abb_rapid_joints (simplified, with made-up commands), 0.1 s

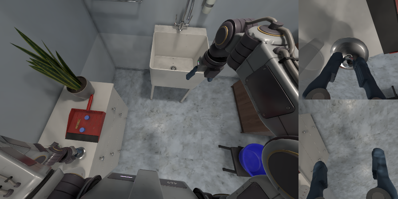R joints 149 -4 4 71 -7 -78 11, 467 -173 1239, 0 0 -100, 0 -100 0, 72. L joints 137 44 -56 134 -12 11 -20, 85 430 910, -8 3 -100, 74 -66 -8, 19. Torso joints 567. Base. Camera 216 6 1585, 36 4 -93, 11 -99 0
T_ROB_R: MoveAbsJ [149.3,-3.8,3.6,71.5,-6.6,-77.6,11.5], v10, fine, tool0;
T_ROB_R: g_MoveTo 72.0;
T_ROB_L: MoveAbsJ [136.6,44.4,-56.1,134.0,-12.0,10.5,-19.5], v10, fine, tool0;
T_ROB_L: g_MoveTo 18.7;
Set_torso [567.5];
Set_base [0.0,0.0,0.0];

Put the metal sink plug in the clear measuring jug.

T_ROB_L: MoveAbsJ [147.8,31.6,-71.9,140.8,-19.4,-0.2,-24.4], v800, fine, tool0;
T_ROB_L: g_MoveTo 11.1;
Set_base [-0.1,0.3,0.0];
